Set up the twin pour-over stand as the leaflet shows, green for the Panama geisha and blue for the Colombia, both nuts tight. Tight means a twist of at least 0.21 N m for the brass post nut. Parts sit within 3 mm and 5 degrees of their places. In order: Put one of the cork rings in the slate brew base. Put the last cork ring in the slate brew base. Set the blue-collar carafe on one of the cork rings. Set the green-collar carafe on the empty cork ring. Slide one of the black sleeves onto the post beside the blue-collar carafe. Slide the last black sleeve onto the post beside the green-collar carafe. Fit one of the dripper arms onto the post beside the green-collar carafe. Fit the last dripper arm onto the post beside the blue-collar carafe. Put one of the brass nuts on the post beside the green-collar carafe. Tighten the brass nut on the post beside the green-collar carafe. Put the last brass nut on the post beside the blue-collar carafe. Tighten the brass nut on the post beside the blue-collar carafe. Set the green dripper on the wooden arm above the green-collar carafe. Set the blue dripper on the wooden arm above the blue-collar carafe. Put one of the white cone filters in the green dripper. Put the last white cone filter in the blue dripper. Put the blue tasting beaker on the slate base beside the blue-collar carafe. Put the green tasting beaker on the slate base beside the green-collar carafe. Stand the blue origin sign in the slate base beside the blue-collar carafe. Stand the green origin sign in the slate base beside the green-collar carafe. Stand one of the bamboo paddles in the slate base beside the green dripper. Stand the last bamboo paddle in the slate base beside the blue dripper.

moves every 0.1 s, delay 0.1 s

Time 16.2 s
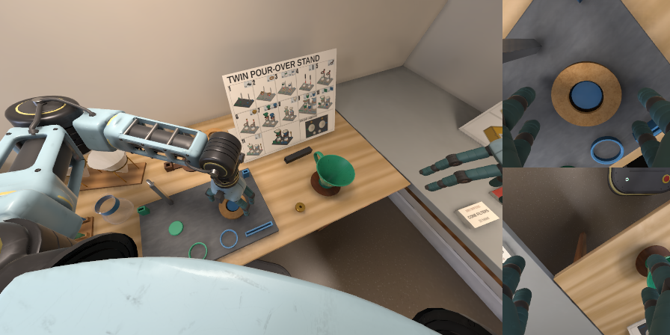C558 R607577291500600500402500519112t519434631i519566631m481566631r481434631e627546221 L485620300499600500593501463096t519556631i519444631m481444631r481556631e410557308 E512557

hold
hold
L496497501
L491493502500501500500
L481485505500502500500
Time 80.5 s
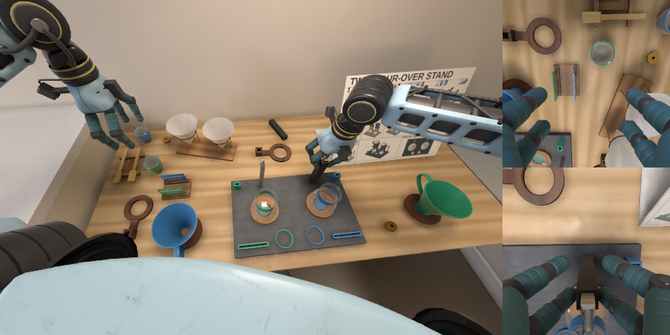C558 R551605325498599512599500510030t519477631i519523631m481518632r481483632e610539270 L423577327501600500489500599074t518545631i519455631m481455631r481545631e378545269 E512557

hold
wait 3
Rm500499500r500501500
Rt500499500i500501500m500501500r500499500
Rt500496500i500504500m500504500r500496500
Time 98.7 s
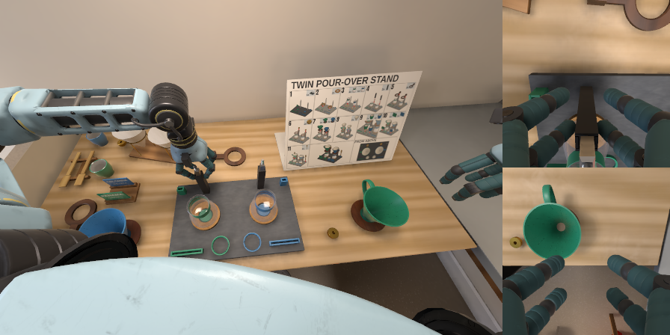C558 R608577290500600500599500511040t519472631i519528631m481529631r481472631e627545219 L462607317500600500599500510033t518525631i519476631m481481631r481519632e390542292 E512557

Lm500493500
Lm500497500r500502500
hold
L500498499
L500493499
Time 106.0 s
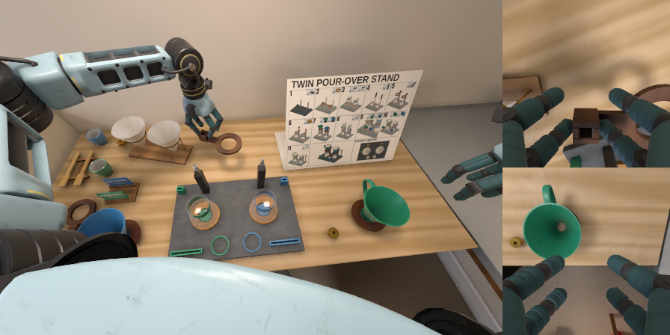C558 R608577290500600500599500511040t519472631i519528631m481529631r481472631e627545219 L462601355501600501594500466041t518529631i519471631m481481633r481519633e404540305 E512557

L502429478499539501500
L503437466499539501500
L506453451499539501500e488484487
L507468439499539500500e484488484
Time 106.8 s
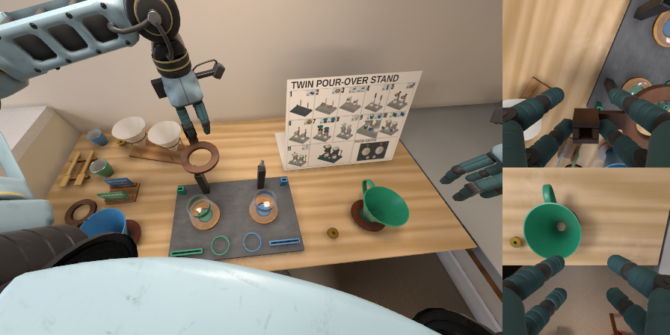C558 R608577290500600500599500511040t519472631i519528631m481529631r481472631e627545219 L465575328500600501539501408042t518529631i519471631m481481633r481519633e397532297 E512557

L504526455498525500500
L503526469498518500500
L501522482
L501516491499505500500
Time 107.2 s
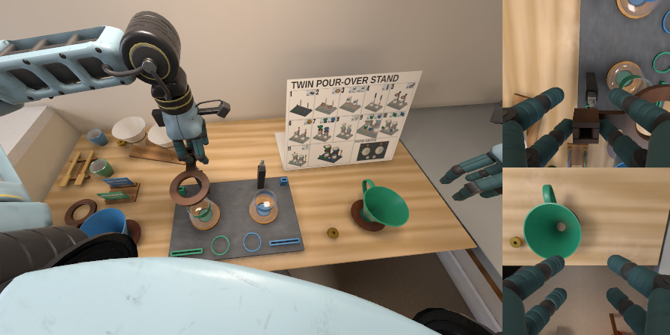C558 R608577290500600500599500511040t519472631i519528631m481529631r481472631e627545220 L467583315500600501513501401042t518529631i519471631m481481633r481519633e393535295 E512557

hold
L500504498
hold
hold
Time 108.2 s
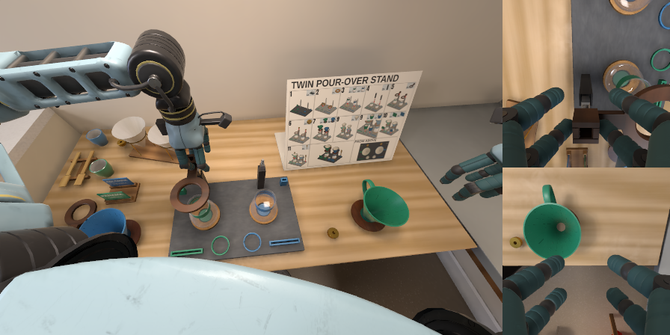C558 R608577290500600500599500511040t519472631i519528631m481529631r481472631e627545219 L467586313500600499510499401042t518529631i519471631m481481633r481519633e393536295 E512557

L499508499
L499511499
L499513499
L499515499
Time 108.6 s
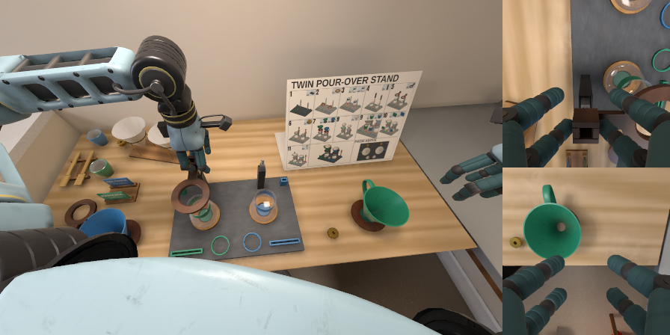C558 R608577290500600500599500511040t519472631i519528631m481529631r481472631e627545219 L467588313500600499510499401042t518529631i519471631m481481633r481519633e393537295 E512557

L500516499
L500516499
L500515499
L499513499
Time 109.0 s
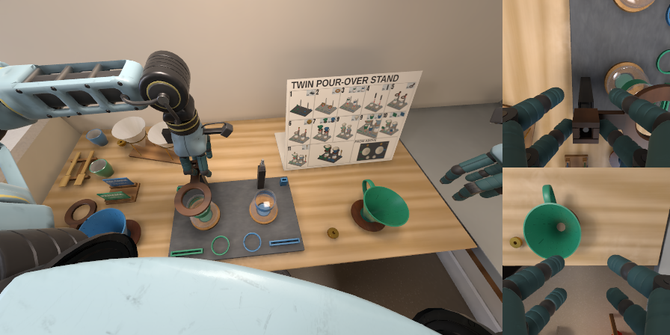C558 R608577290500600500599500511040t519472631i519528631m481529631r481472631e627545219 L467594313500600499510499401042t518529631i519471631m481481633r481519633e393539295 E512557

L499511499
L499508499
L499505499e500499500
Le501497500
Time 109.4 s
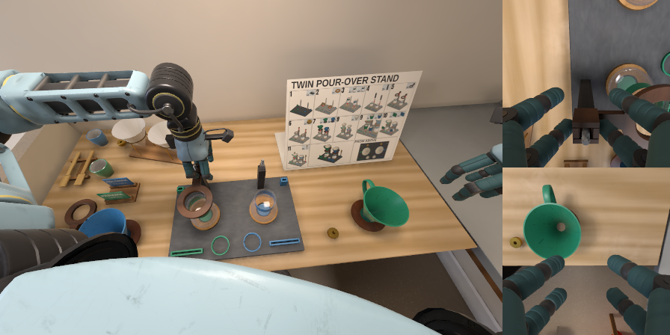C558 R608577290500600500599500511040t519472631i519528631m481529631r481472631e627545219 L467597313500600499510499401042t518529631i519471631m481481633r481519633e393540295 E512557

hold
hold
hold
hold
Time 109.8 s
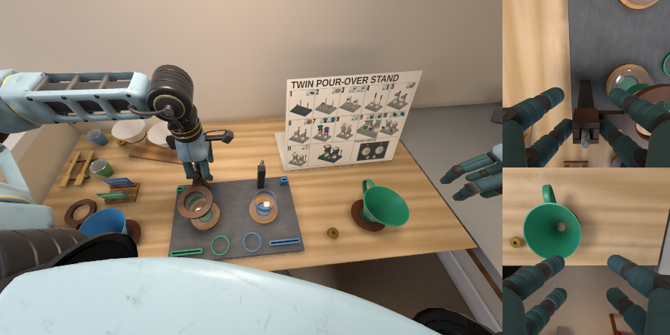C558 R608577290500600500599500511040t519472631i519528631m481529631r481472631e627545220 L467598313500600499510499401042t518529631i519471631m481481633r481519633e393539295 E512557

Lm500507498r500493498
Lm500502499r500498499
Lt500501500i500499500m500499500r500501500
Lt500504500i500496500m500497500r500503500
Lt500505500i500494500m500495500r500505500
Lt500502500i500498500
Lt500498500i500501500m500492499r500508499
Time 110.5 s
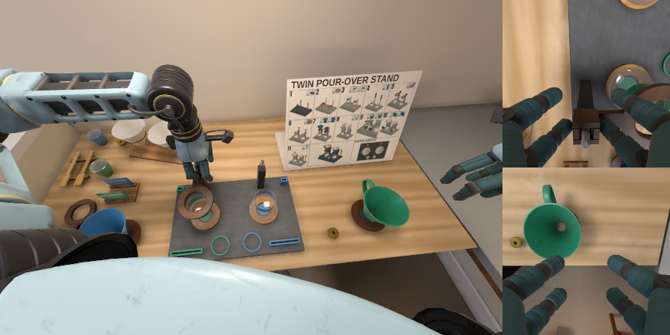C558 R608577290500600500599500511040t519472631i519528631m481529631r481472631e627545219 L467598313500600499510499401047t518532631i519469631m481478633r481522633e393539295 E512557

Lm500492498r500509498
Lr500506498
Lm500497499r500503499
L499498499
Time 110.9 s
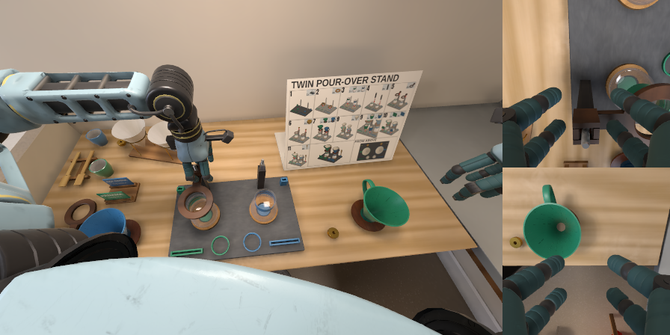C558 R608577290500600500599500511040t519472631i519528631m481529631r481472631e627545220 L467598313500600499510499401045t518530631i519469631m481470632r481530632e393539295 E512557

L499493499m500501500
L499484499
L500473499
L500464499r500499500
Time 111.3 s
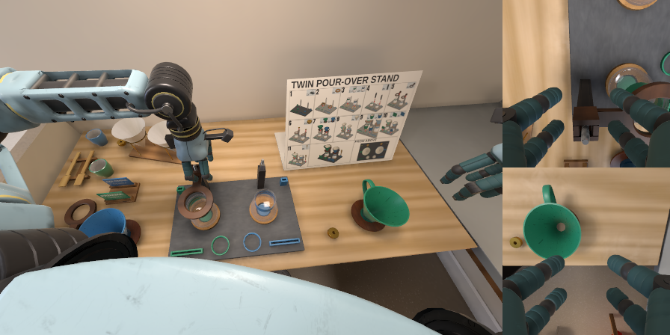C558 R608577290500600500599500511040t519472631i519528631m481529631r481472631e627545219 L467596313500600499510499401045t518530631i519469631m481469631r481531631e393539295 E512557

L500464499
L499470499
L499481499
hold
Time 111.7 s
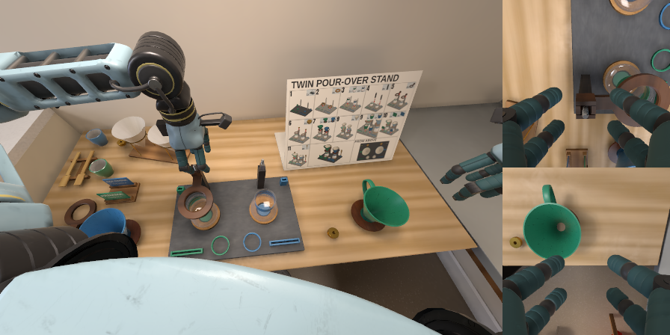C558 R608577290500600500599500511040t519472631i519528631m481529631r481472631e627545220 L467586313500600499510499401044t518530631i519469631m481470631r481530631e393536295 E512557

hold
hold
hold
L495499501i500501500m500501500r500499500
L488499503t500496499i500506499m500507499r500493499
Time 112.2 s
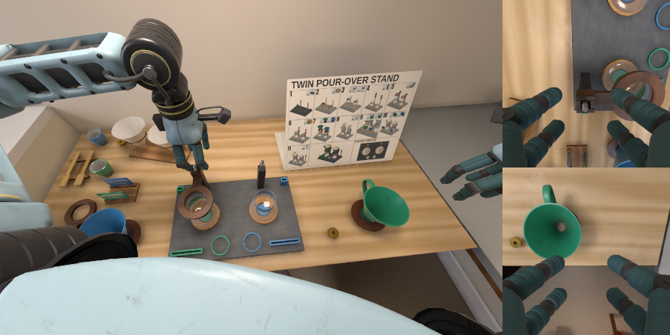C558 R608577290500600500599500511040t519472631i519528631m481529631r481472631e627545219 L467583313500600499510499401044t518530631i519469631m481470631r481530631e393535294 E512557

L475499508500497500500t501500500i500501500m500501500r500499500
L461500511500493500500t500499500
L445501513500482500500
L433502513500469501500i500499500
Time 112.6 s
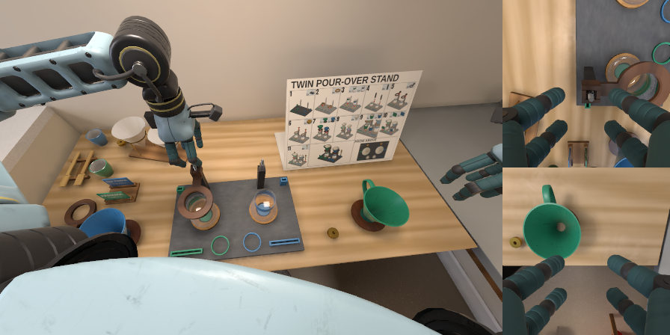C558 R608577290500600500599500511040t519472631i519528631m481529631r481472631e627545219 L461583315500600499513499401041t519529631i519472631m481472631r481527631e389537291 E512557

L426505508500456501500
L422507502500446502500t500501500
L421510494500440502500
L422512487500437502500
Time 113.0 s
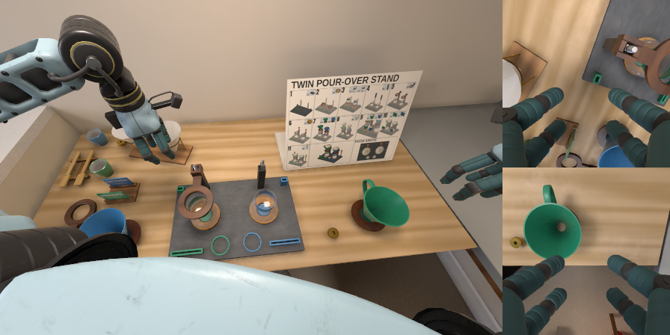C558 R608577290500600500599500511040t519472631i519528631m481529631r481472631e627545219 L440584318501600499549499413042t518528631i519471631m481471631r481528631e379544275 E512557

L423515480500436502500e488528430
L424517476500436502500
L426520472500435502500e500518430
L428521469500435502500e505507431
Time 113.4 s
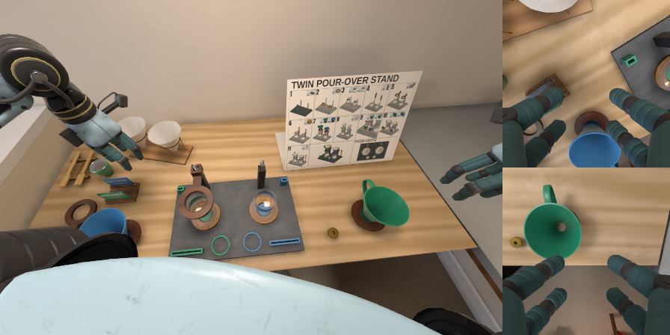C558 R608577290500600500599500511040t519472631i519528631m481529631r481472631e627545220 L417588314501600500593499463042t518529631i519471631m481471631r481529631e374552253 E512557

L429522467499435502500e508494431
L430521465500436502500
L431522462500436502500
L433523459500436502500
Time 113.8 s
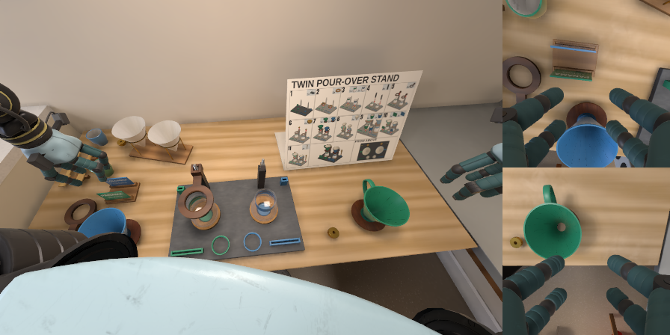C558 R608577291500600500599500511040t519472631i519528631m481529631r481472631e627545220 L395595305501600499595499530042t518529631i519471631m481471631r481529631e377553232 E512557

L436526455500435501500e521500453
L440528452499436501500e522505457
L446530449499438501500e523507461
L452532449499442501500e523508465
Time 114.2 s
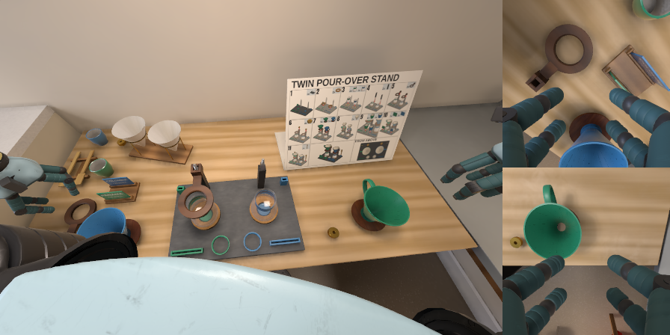C558 R608577291500600500599500511040t519472631i519528631m481529631r481472631e627545220 L375603292501600500555499584042t518529631i519471631m481471631r481529631e383553216 E512557

L462531453500453501500e521502470
L472530461500465501500e515484478
L482524473500479501500e508476487
L490518483499489501500
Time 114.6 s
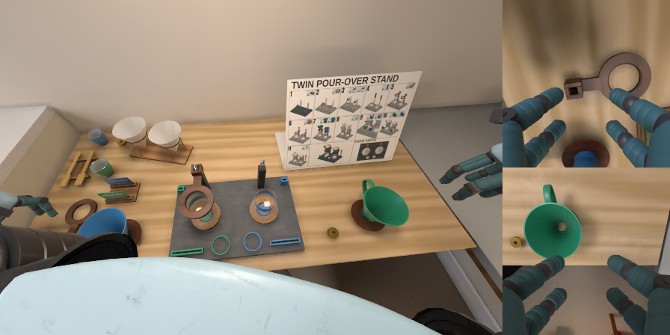C557 R608577291500600500599500511040t519472631i519528631m481529631r481472631e627545220 L362613278501600500503500600042t518529631i519471631m481471631r481529631e389554207 E512557

L495510492
L498505497500498501500
hold
hold
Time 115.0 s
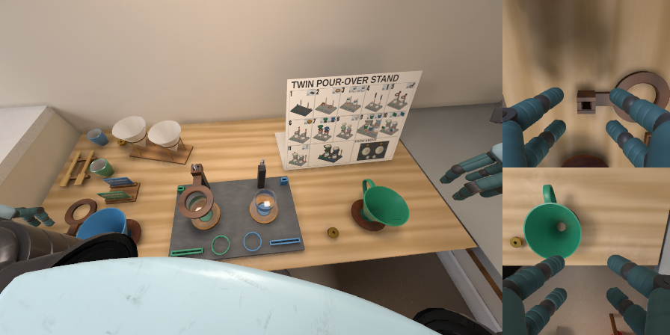C557 R608577291500600500599500511040t519472631i519528631m481529631r481472631e627545220 L359617274500600500494500600042t518529631i519471631m481471631r481529631e390549205 E512557

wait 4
L501500500
hold
hold
hold
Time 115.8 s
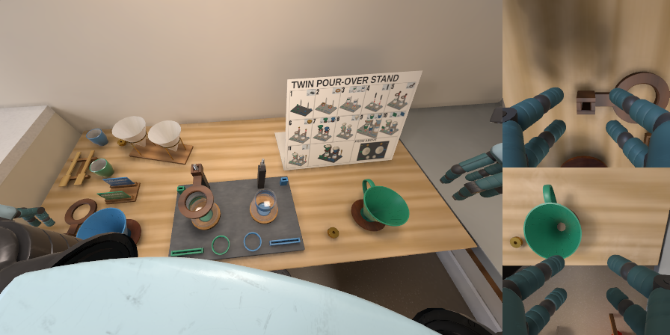C557 R608577291500600500599500511040t519472631i519528631m481529631r481472631e627545220 L359617274500600500493500600042t518529631i519471631m481471631r481529631e390549205 E512557

L501506500
L501512500e498496503
L501522500500499500500e495490506
L501529499e493487510
L501530499500499500500e492485511
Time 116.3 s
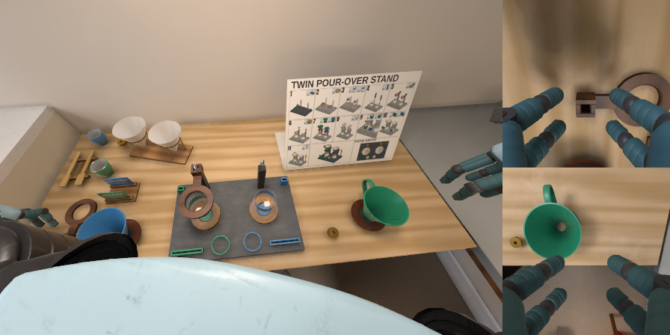C557 R608577291500600500599500511040t519472631i519528631m481529631r481472631e627545220 L360622274500600500493500600042t518529631i519471631m481471631r481529631e389547207 E512557

L501528499e492485512
L501520499e493486512
L501514499e495488509
hold
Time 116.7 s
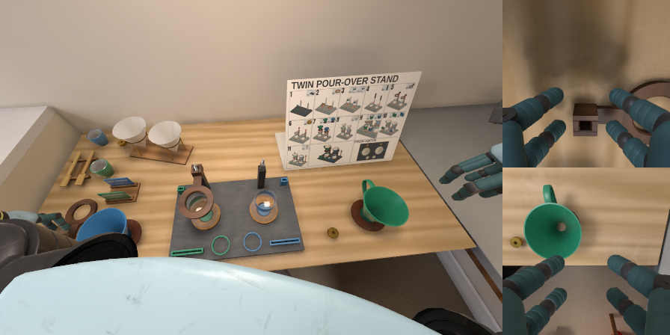C557 R608577291500600500599500511040t519472631i519528631m481529631r481472631e627546220 L360630274500600500492500600042t518529631i519471631m481471631r481529631e386542211 E512557

hold
L500501500
hold
hold
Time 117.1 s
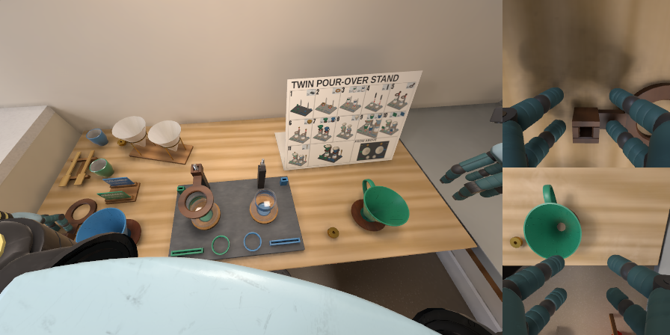C557 R608577291500600500599500511040t519472631i519528631m481529631r481472631e627545220 L360631274500600500492500600042t518529631i519471631m481471631r481529631e386541211 E512557

hold
Lm500508500r500493500
Lm500508501r500493501
Lr500493500
Lm500508500r500492500
Lm500508499r500491499
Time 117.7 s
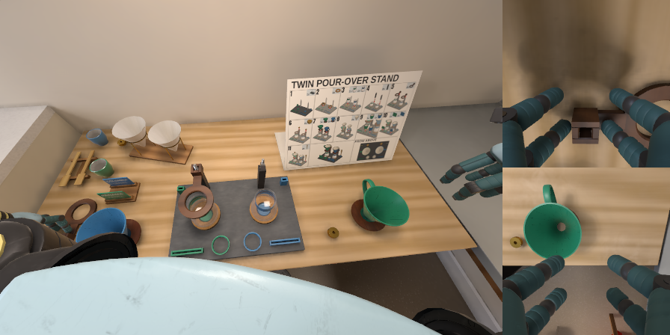C557 R608577291500600500599500511040t519472631i519528631m481529631r481472631e627545220 L360631274500600500492500600042t518529631i519471631m481478632r481523632e386541211 E512557

Lm500507499
Lm500510498r500491499
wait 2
L500495499r500491498
L500488500e501488501
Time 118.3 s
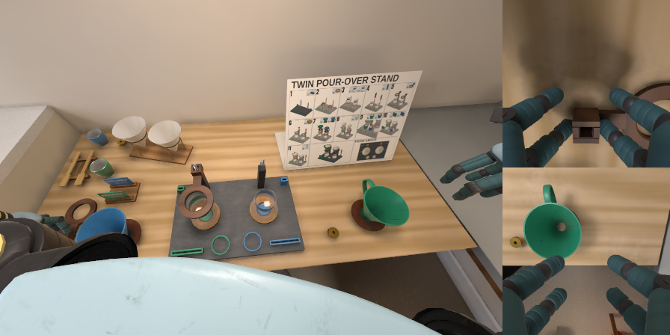C557 R608577291500600500599500511040t519472631i519528631m481529631r481472631e627545220 L360631274500600500492500600042t518529631i519471631m481481633r481519633e386541211 E512557

L500476505e501481503
L499465513
L499455526
L501451539
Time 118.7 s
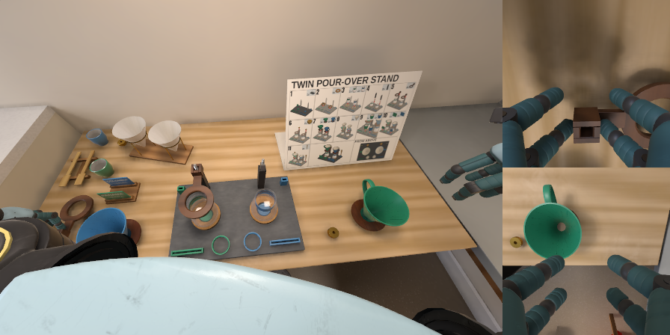C557 R608577291500600500599500511040t519472631i519528631m481529631r481472631e627545220 L360624276500600500492500600042t518529631i519471631m481481633r481520633e386537212 E512557

L506451549500502500500
L513454555500506500500e484499530
L524458556500514500500e483504535
L534461556500522499500
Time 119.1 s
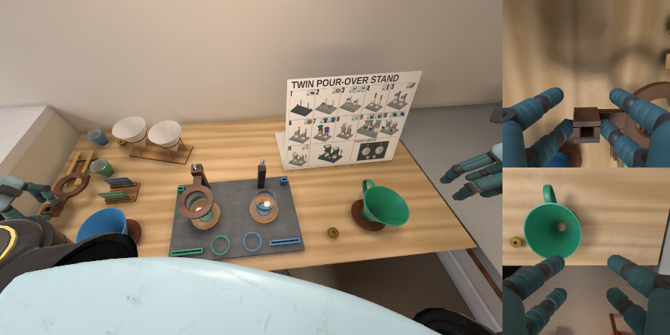C558 R608577291500600500599500511040t519472631i519528631m481529631r481472631e627545220 L362609290500600499495501600042t518529631i519471631m481481633r481520633e383534218 E512557

L543464553501530499500
L550467550501535499500
L555470547501539500500
L558472545500540500500
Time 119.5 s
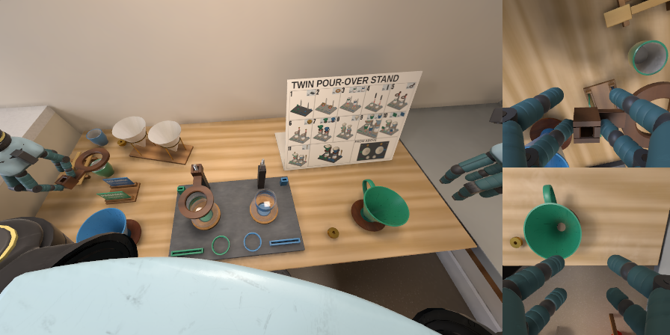C558 R608577291500600500599500511040t519472631i519528631m481529631r481472631e627545220 L374598307500600500526500597042t518529631i519471631m481481633r481520633e378536229 E512557

L560473543500541500500
L562475540500541499500
L565477536501541499500
L568480531501540499500
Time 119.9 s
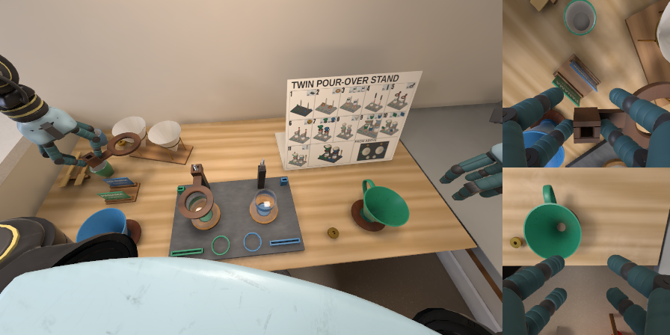C558 R608577290500600500599500511040t519472631i519528631m481529631r481472631e627545220 L393590321499600499565501576042t518529631i519471631m481481633r481520633e375539245 E512557

L571482526501540499500
L573485521500540499500
L575487517500541499500
Re500500499 L576489513500541499500e520515561
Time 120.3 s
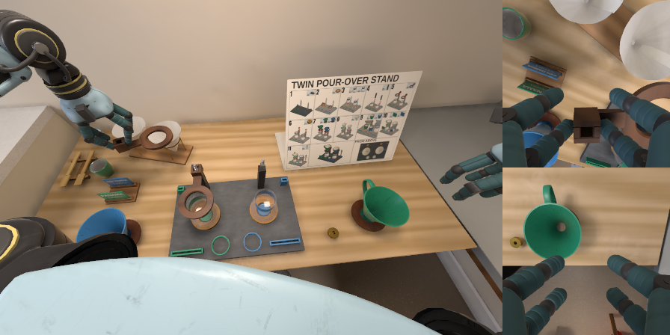C558 R608577290500600500599500511040t519472631i519528631m481529631r481472631e627545220 L414584329499600500591501542042t518529631i519471631m481481633r481520633e376544263 E512557

L576490511500541499500
L576491509501540499500
L577491508501540499500
L577492508500540499500e543502558
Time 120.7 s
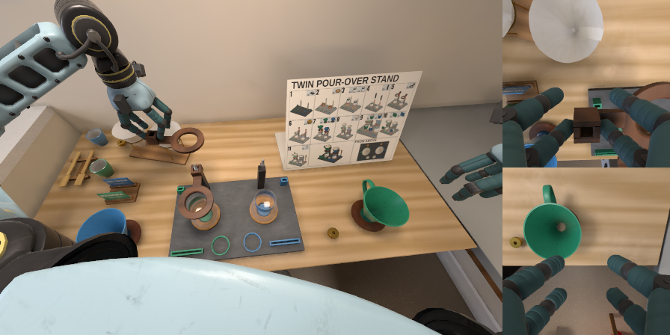C558 R608577290500600500599500511040t519472631i519528631m481529631r481472631e627545219 L441581334500600500600500494042t518529631i519471631m481481633r481520633e386550287 E512557

L578492508500541499500e546493554
Re500499500 L577492508500540499500e550483548
L577492506501541499500e552476542
L577492505501540499500e556477538
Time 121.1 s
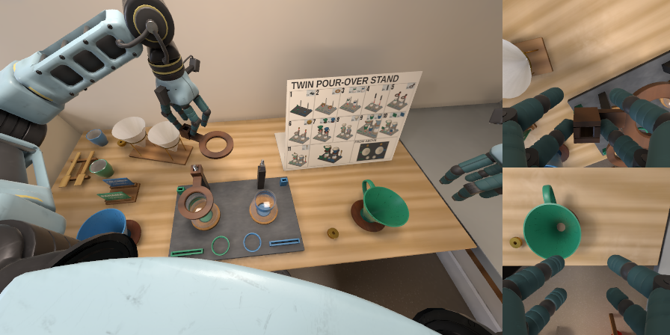C558 R608578290500600500599500511040t519472631i519528631m481529631r481472631e627545219 L465579336500600499588500452042t518529631i519471631m481481633r481520633e400546303 E512557

L577491502501540499500e558480533
L576490498500540499500e559478527
L574491489500540499500e558479521
L571492480501540499500
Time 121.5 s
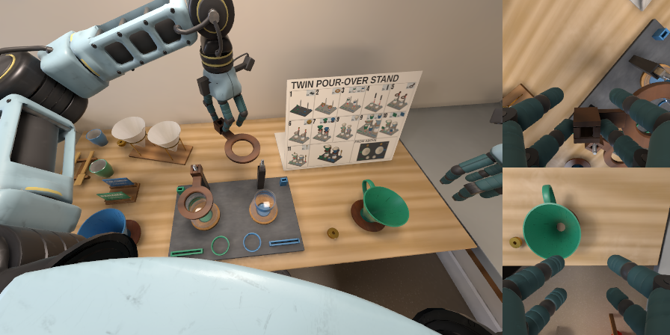C558 R608577290500600500599500511040t519472631i519528631m481529631r481472631e627545219 L486576337499600499564500423042t518529631i519471631m481481633r481520633e414541311 E512557

L563496468501539499500
L554502459500537498500
L540513456500531499500
L527522458500523499500
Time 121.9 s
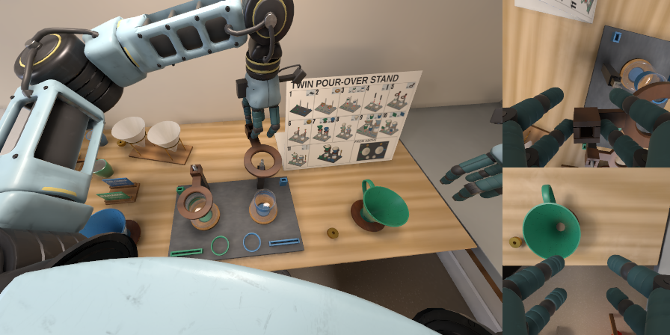C558 R608577290500600500599500511040t519472631i519528631m481529631r481472631e626545219 L506576328499600500527500404042t518529631i519471631m481481633r481520633e431537315 E512557

L514526467500514499500
L506526478
L501520488499503499500
L500514494
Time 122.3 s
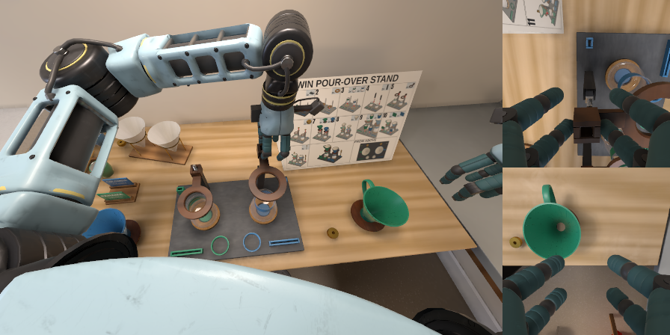C558 R608577290500600500599500511040t519472631i519528631m481529631r481472631e627545219 L511583318499600501511501401042t518529631i519471631m481481633r481520633e436540317 E512557

L499508497
hold
hold
hold
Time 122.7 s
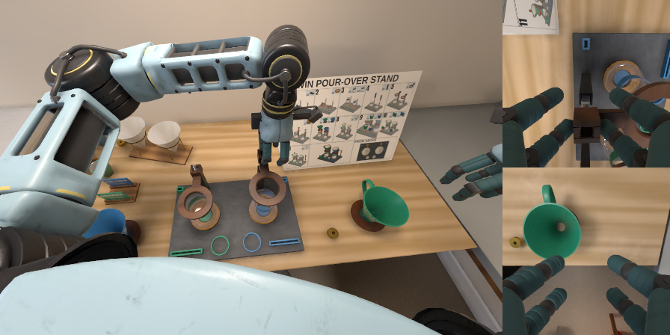C558 R608577290500600500599500511040t519472631i519528631m481529631r481472631e627545219 L511586317500600500510500401042t518529631i519471631m481481633r481520633e436542317 E512557

hold
hold
hold
L498499499
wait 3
L498499499499500499500
L498499500497500499500
L498499500496500499500
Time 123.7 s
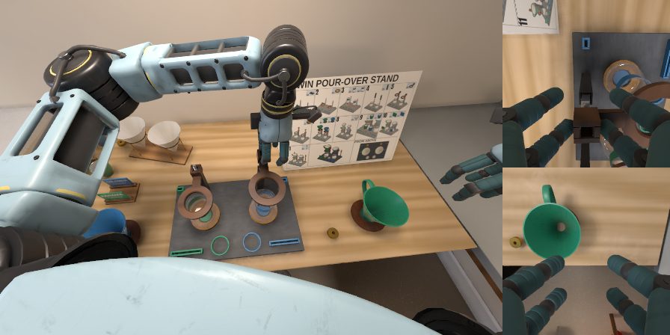C558 R608577290500600500599500511040t519472631i519528631m481529631r481472631e627545219 L511586317500600500510500401042t518529631i519471631m481481633r481520633e435542317 E512557

L498500501496500499500
L498501500
L499503500
L499505499
